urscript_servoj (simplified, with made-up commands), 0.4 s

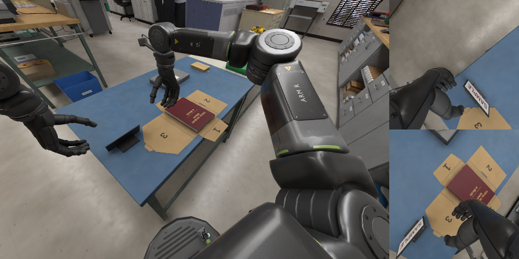R joints 117 30 -108 72 -66 87 -77, 564 -142 158, -29 60 -74, 32 -67 -67, 52, tips 15 13 124, 21 80 125, 4 80 126, -12 81 122, -28 83 109. L joints 113 38 -94 100 -77 88 -8, 501 108 158, 23 -63 -74, 25 -70 67, 52, tips 15 -14 125, 22 -80 125, 4 -80 125, -12 -81 122, -28 -83 109. Torso joints 209. Base. Camera 128 -41 491, 55 -36 -75, -49 -87 6
right: servoj([2.0470, 0.5244, -1.8890, 1.2555, -1.1578, 1.5204, -1.3479])
right: rq_move(117)
right: set_thumb([0.015, 0.013, 0.124])
right: set_index([0.021, 0.080, 0.125])
right: set_middle([0.004, 0.080, 0.126])
right: set_ring([-0.012, 0.081, 0.122])
right: set_little([-0.028, 0.083, 0.109])
left: servoj([1.9667, 0.6654, -1.6450, 1.7472, -1.3356, 1.5362, -0.1454])
left: rq_move(118)
left: set_thumb([0.015, -0.014, 0.125])
left: set_index([0.022, -0.080, 0.125])
left: set_middle([0.004, -0.080, 0.125])
left: set_ring([-0.012, -0.081, 0.122])
left: set_little([-0.028, -0.083, 0.109])
set_torso([0.209])
set_base([0.000, 0.000, 0.0000])

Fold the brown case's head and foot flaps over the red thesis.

right: servoj([2.0464, 0.5246, -1.8888, 1.2546, -1.1575, 1.5202, -1.3490])
right: set_index([0.021, 0.081, 0.125])
right: set_middle([0.004, 0.079, 0.125])
left: servoj([1.9665, 0.6641, -1.6452, 1.7458, -1.3356, 1.5367, -0.1454])
left: set_thumb([0.015, -0.014, 0.124])
left: set_index([0.022, -0.081, 0.125])
left: set_ring([-0.012, -0.080, 0.122])
set_base([0.022, -0.116, 0.1232])
